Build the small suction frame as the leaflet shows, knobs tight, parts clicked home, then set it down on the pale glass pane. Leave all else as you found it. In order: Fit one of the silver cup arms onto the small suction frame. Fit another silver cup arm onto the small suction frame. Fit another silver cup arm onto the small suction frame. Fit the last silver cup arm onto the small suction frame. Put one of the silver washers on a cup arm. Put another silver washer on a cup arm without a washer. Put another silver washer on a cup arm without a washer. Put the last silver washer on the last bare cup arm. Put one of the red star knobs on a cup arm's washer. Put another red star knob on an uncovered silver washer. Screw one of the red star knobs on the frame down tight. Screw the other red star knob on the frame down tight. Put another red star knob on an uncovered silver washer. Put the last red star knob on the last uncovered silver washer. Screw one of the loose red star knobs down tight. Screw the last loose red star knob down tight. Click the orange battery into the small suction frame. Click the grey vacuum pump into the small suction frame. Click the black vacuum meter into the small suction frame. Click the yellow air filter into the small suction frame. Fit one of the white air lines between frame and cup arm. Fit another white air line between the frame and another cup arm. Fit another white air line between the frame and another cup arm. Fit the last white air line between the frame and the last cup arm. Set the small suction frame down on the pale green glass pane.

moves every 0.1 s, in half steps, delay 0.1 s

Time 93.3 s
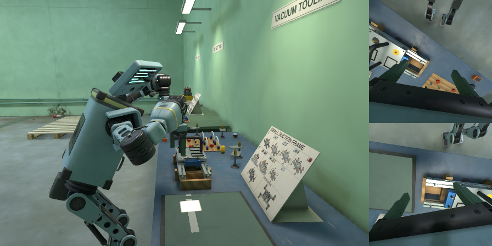C512 R490587508501600501456500590110e459563444 L467567601499600501456499590110e431524668

hold
R500494500 L500492500e508510502
R500478500500500498500e504492501 L498476500500500498500e518520500
R500460500e507486504 L498460500e521516496
R500452502502500498500e509476504 L498452500e518504491
R498454502e505468503 L500454500e512492490
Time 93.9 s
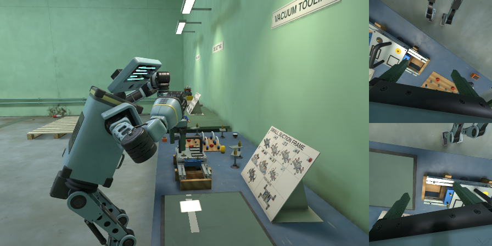C512 R490579508502600501456500590110e460560444 L466559601500600501456500590110e434527668

R500462500e502464500 L500462500e506490491
R500470500e498464500 L500470500e504490493
R500482500500500502500e496468497 L502482500e504500493
R502496502500500502500e494472499 L504498501500500502500e503508495
Re498488502 L504506503e500510498
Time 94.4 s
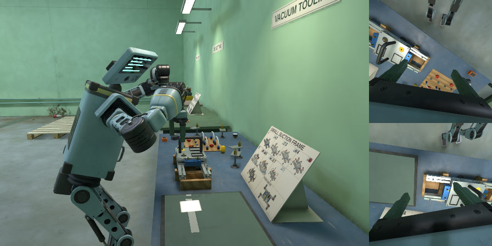C512 R490573508501600501456500590110e459551444 L467552601500600500456499590110e436526666

Re505504503
R500500498500500500500
hold
B501501499
B507504490
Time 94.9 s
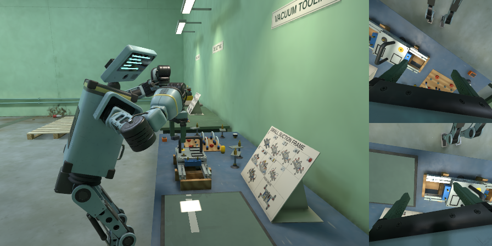C512 R490573508501600501456500590110e459551444 L467553602499600501456499590110e436526666

B519509474
B532515457
B541520444
R505500507 B547522436
B550523433
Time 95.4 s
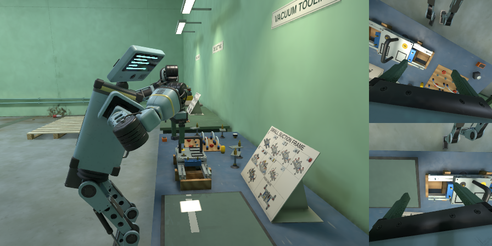C512 R491573506501600501471500596110e450551448 L484553602499600501471499596110e464526670

B548522435
B543520442
B534516453
B523511468
B510505485
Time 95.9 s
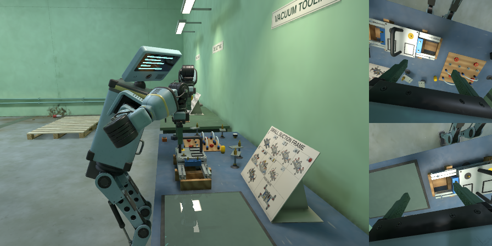C512 R493573503501600500491500600110e440551454 L505553599499600501491499600110e497526669

hold
hold
hold
hold
hold
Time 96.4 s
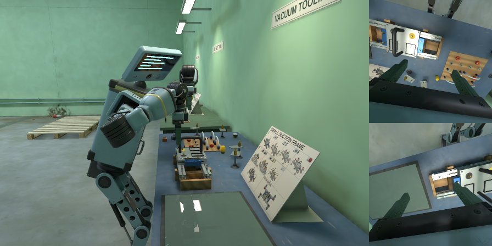C512 R491573502501600500491500600110e440551454 L504553598500600501491499600110e498526669

hold
hold
hold
hold
hold
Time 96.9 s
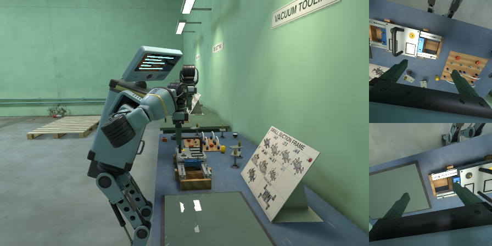C512 R492573502501600500491500600110e440551454 L504553598500600501491499600110e498526669

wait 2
R500502498
R502502498502500500500
R502502498504502501500
R504504499504502501500
R505506497504502501500
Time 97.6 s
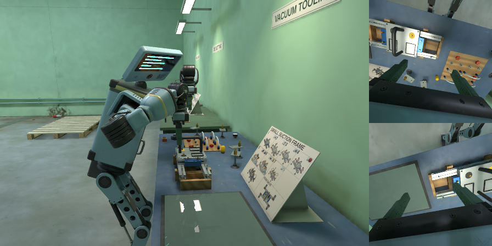C512 R492573502501600502492498600110e439552454 L504553598500600501491499600110e498526669

R505506497504502499500e498516502
R506506499506500499500e500520502
R506506499506500501500e502518500
R509506498506502501500e500514500
R510510500508502502500e500520500
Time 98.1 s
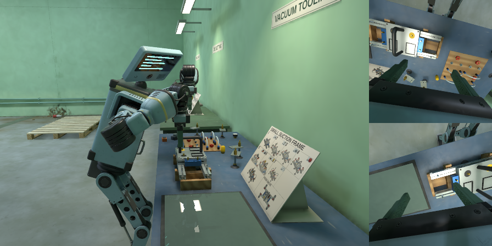C512 R494575501501600507493493600110e440556454 L504553598500600501491499600110e498526669

R512510502508500500500e505520503
R512512502508500500500e505522503
R513512505508498500500e507522504
R517512507510498500500e511522504
R518512510510498500500e513524505
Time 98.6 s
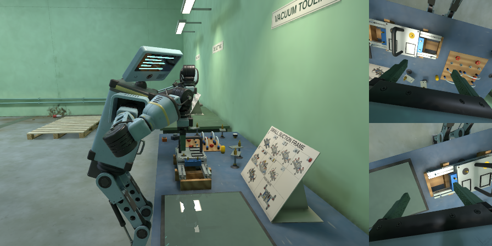C512 R497578502500599515493485599110e441561455 L504553598500600501491499600110e498526669

R518512512510496500500e519524508
R520510514508494500500e521522508
R523512517508494500500e525522509
R525512519508494500500e527522509
R526510523508492502500e531518510
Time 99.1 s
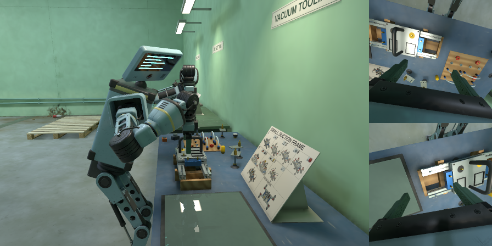C512 R503581506499597524489476597110e447567457 L504553598500600501491499600110e498526669

R527508526508490500500e534516513
R527508528506490499500
R527508530504490499500
R529502530504488499500e540504514
R531502531502488498500e540498514
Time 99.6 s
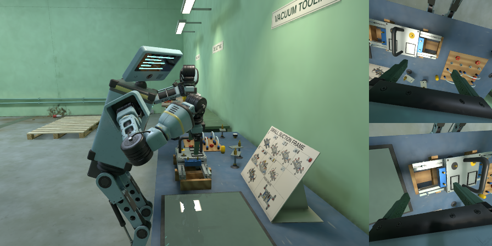C512 R510583513496596529480471594110e458571461 L504553598500600501491499600110e498526669

R530500533500488498500e542494516
R528498532500488498500e542492516
R526496532498486498500e540488516
R526496532496486497500e540484516
R527492530495488497500e540478516
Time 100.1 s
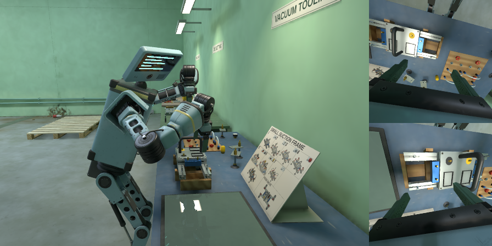C512 R518583522494596528468472590110e469568466 L504553598500600501491499600110e498526669

R525494527495490497500e536476515
R524490525493490496500e533476517
R522490523493488496500e533474517
R520490520491490496500e531472516
R521490516491492496500e527470516
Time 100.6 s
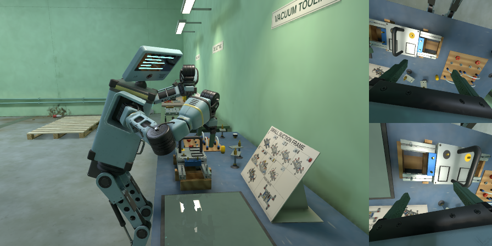C512 R524581529494598521458479588110e479561470 L504553598499600501491499600110e498527669

R520486514491492496500e524466515
R518490512491492496500e520470512
R516488509491494496500e518470512
R515488507491494496500e516470511
R513488505491496496500e514472511
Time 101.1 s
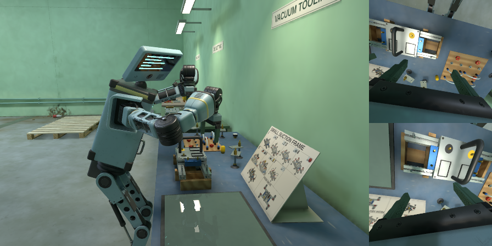C512 R529578532496599511451488587110e484553474 L504553598500600501491499600110e498526669

R511490504491498496500e512474511
R512490502491498496500e509476508
R510490502493496496500e509478508
R508492502494498499500e505480505
R506494499494498499500e507484507
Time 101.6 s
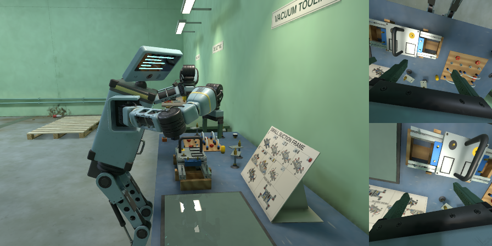C512 R532575533499600503449497586110e487546476 L504553598499600501491499600110e498527669

R506494499496498497500e503488505
R504498501e502494502
R502496500498500500500
hold
hold
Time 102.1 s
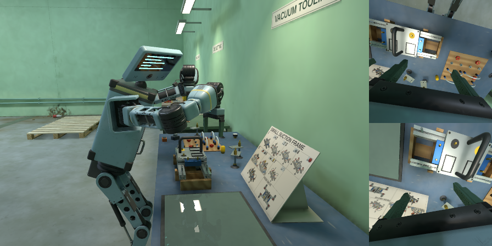C512 R533574533500600500448500585110e488544477 L504553598500600501491499600110e498526669

hold
R517512518500494498460e510490510 L501508525500490500460e491486533
R535526538500488498460e527488528 L506518552500478500460e480474567
R553536560500478500460e545500550 L508526581500462500463e469464596
R565544574500470500473 L511532600500448500500e463472607
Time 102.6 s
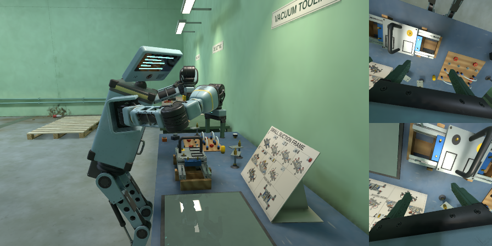C512 R538577538500600500443500582086e493543483 L505556605500600501480499598082e494521682

R570550579500464500500 L512536606500438502500e462496609
R572552580500460500500 L512536606498432502500e461514604
R572550580502458498500 L512534606500424500500
R572550580502458498500 L509536608500420500500
R569552575500462498500 L510536606500416500500
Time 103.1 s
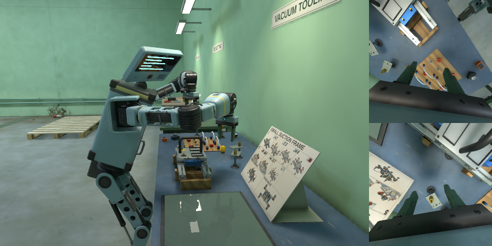C512 R558591560500600500417499556066e507549507 L508566634499600500425499566066e482524709

R565552572500466498500 L512534604500414500500
R553544560500476498500 L511534600500414500500e441518570
R539534542500486498500e511506565 L510534596500414500500e441518562
R520518520 L510530594500414500500e442522554
L510530596500414502500e444524548
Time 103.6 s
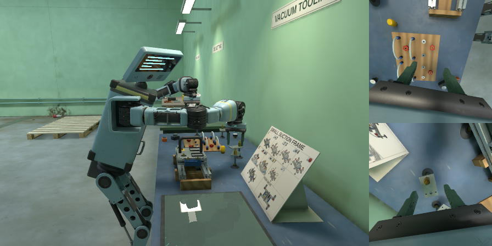C512 R572602575500600500407500536066e512551527 L510575662500600499400500491066e466530728

L510534596500414502500e442526546
R500502500 L510534594500414500500e443524540
L512532596502412500500
L511532598500414500500
L511534600500414500500
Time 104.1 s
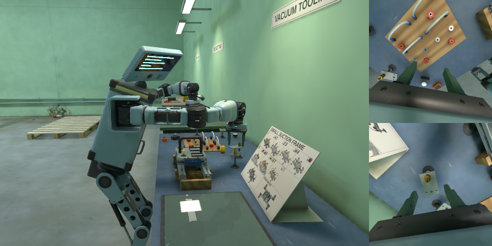C512 R572602576500600500407500536066e512552527 L512584689499600499439499421066e451537738

L510534602500414500500
L512534604500416500500
L512536606500418500500
L511536608500424500500
L511536608502430500500
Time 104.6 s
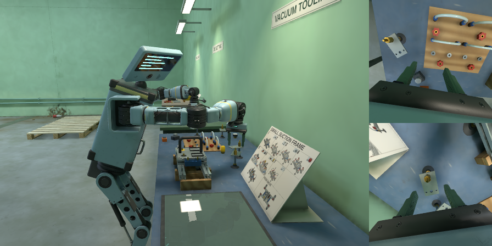C512 R572602576500600500407500536066e512552527 L515594717500600499515499401066e441544742

L512536604502436500500
L511534600500446500500
L510528582500460500500
L507520558500474500500
L504510529502488498500
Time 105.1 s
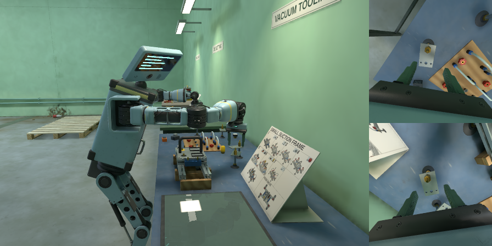C512 R572602576500600500407500536066e512552527 L517603743499600499561500420066e440546743

L502502509
hold
hold
R501518494 L502518498
R502536490 L503538496498502500500
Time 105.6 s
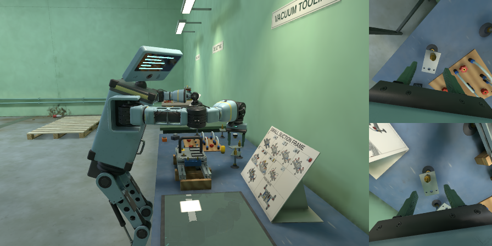C512 R572602575500600500407500536066e512552527 L518603745500600500563500422066e440547743

R502554490 L503556496e506506499
R501556494 L502562498
R498550498 L500552500
R500532502 L500536500
R500518502 L500520500
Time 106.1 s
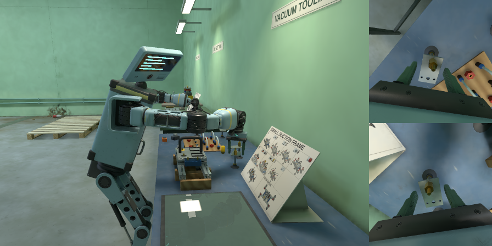C512 R572615574500600500407500536066e512559526 L518618745500600500562500422066e442549743

R500506500
hold
R500500498498500500460 L500500498500500500460
R500500500498500500460 L500500500500500500460
R500500500500500500460 L500500500500500500460
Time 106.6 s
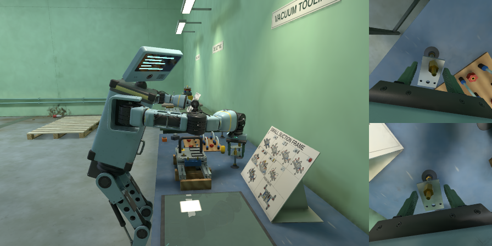C512 R572617574500600500407501536053e512560526 L518619745500600500562499422050e442550742

R500500500500500500460 L500500500500500500490
R500500500500500500490 L500500500500500500490
R500500500500500500490 L500500500500500500490
R500500500500500500490
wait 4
R497472495500496500500 L500474488
R491446484500490500500 L502450472500502500500
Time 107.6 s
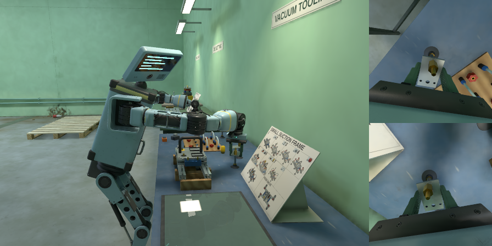C512 R572617574500600499407500536048e512559525 L518619744500600500562500422047e441549743

R475430460502472500500e491462441 L501436443500506500500
R458438437502452502500 L500436416500508502500
R448460420500432502500 L501436400500508500500
R445488418500416500500 L502442396500510500500
R445504420500410502500 L502448396500512502500e531476488
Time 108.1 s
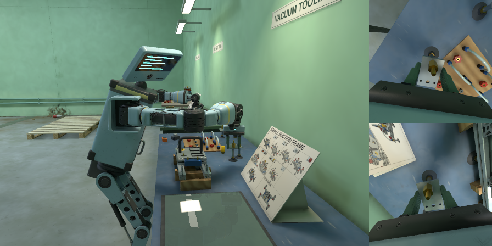C512 R563603559501600500400501494048e506553503 L519602725501600500558499418047e444545742

R448508424500410502500 L503454393500512502500e540474483
R451510429500410502500 L504468389500514500500e545478480
R451512429502410502500 L503486384498516500500e552486476
R451508427502410500500 L503494382498516500500e557486470
R450508425500410500500 L503498382500516500500e562484463
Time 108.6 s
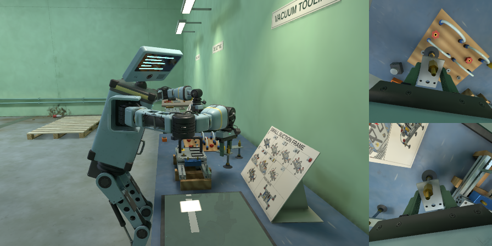C512 R549605539500600500439501421048e493554483 L520594695500600500546500411047e456540736

R445508420500412500500 L503498382500516500500
R443510417502418500500 L505500383498516500500
R451510429500438502500 L503502382498518502500
R466506446500458500500 L503498382500518500500
R481502472500478500500 L505502385500516500500e567488432
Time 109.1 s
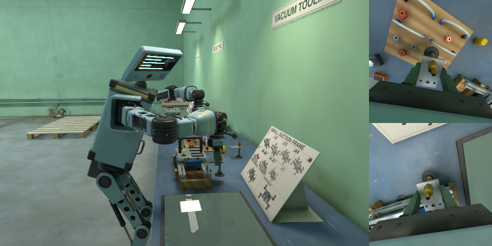C512 R535607519501600500505500400048e476554467 L521593662500600499532500405047e476537722

L505506385498516500500e564490425
L503508384498516500500e561492416
L503510384500514500500
L503512384500512500500
L503518384498512500500
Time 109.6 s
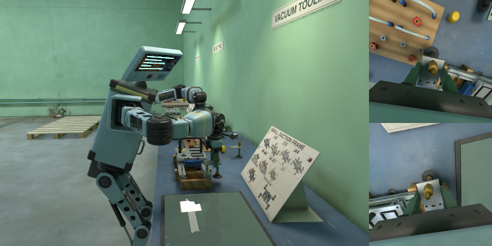C512 R534608516501600500511500401048e475554467 L522596630500600500518500402047e492536698

L503534393498510500500
L503550405498508500500
L504552429500506498500
L503544456500504498500
L502526480
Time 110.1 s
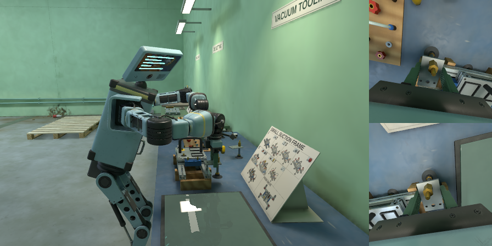C512 R534608516500600500511500401048e475554467 L523607605500600500510500400047e500542678

L501508496498500500500
hold
hold
R500500498 L500500500
R499500496500502500500 L500504500
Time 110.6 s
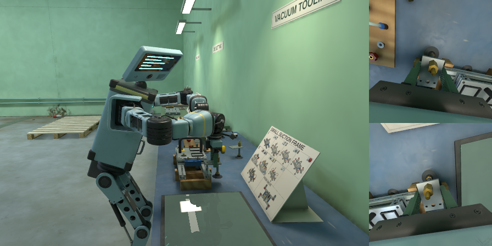C512 R534608516501600500511500401048e475554467 L523609604500600499510499400047e500543678

R495502495500504498500 L502508500
R496504497 L502508500
R498504500 L500506500
R500508500 L500508500
R500510500 L500510502
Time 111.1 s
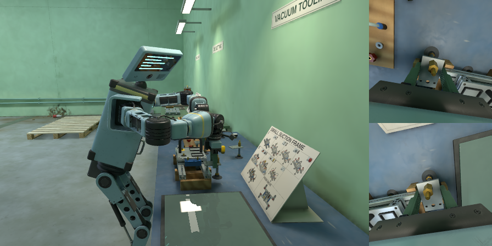C512 R533609516501600501509500400048e473554466 L524611604500600499510499400047e500544678

R500510500 L500512502
R500510500 L500510500
R500512500 L500512500
R500510500 L500512500
R500510500 L500512500
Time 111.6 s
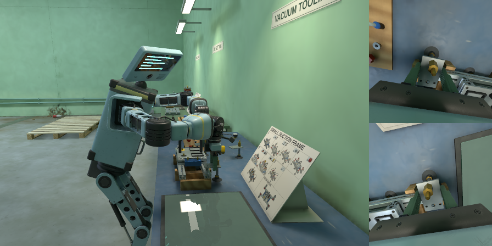C512 R533612516501600501509500400048e473555466 L524614604500600499510499400047e500546677

R500510500 L500510502
R500512500e502496500 L500510502
R500512500 L500510502e500498498
R500510500 L500510500
R500508500 L500510500
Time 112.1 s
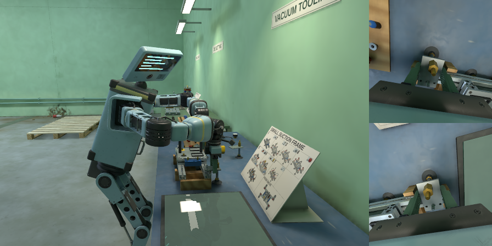C512 R533615516501600501509500400048e474555466 L524617604500600499510499400047e500547677

R500512502 L500512502
R500510502 L500510502
R500506500
L500502502
hold
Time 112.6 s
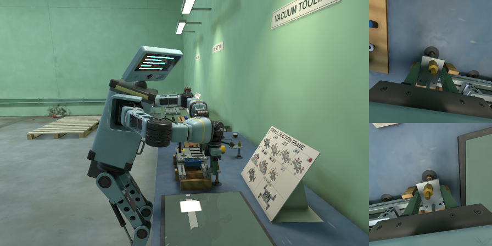C512 R533617516501600501509500400048e474556466 L523619604500600499510499400047e500548677

hold
R500502500500500500519 L500502502500500500519
hold
hold
hold
R500488500 L500490498
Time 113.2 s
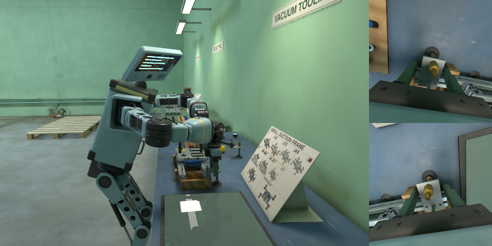C512 R533618516501600501509500400067e474556466 L523620604500600499510499400066e500548677

R502462500 L502464500
R513438509500498500500 L505438507500498500500
R536422525500494500500 L516418522500492500500
R559436542500490502500 L533420541500484500500
R577484554500486502500 L552448567502470500500
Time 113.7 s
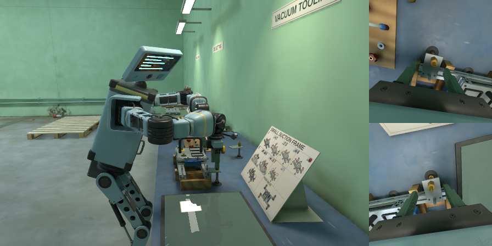C512 R538604519502600501512501401067e481552471 L526605607501600499514499401066e499540681

R579526554498486502500 L565484582502456502500
R565538543498490502500e558510558 L570508587500448502500
R543528529500494500500 L570518587500448500500
R520514514 L567520585502450500500
L560520577502458500500
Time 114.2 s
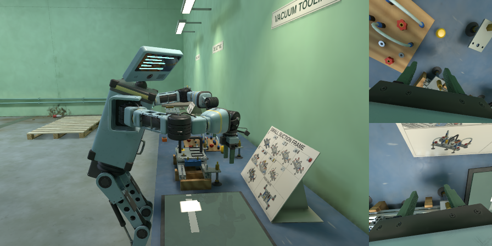C512 R555608531499600500521500402067e494554484 L544603630500600499554500416066e496541691

L547516560500472500500
L533512541500484498500
L517504520500492498500
hold
hold
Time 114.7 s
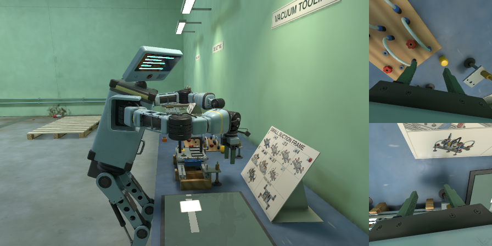C512 R555608531500600500521500402067e494554484 L553607642500600500570500428066e495543694

hold
hold
B500503500
B501508500
B502514500
